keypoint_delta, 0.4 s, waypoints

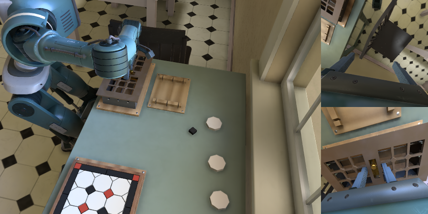R -98 783 855, -10 99 2, -20 0 -98, 42. L 37 595 1202, 0 100 0, -13 0 99, 110. Base. Camera 1658, 3 76 65, 100 -4 0

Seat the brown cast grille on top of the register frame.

R499492499502500507498501495 L500500500 B500500500
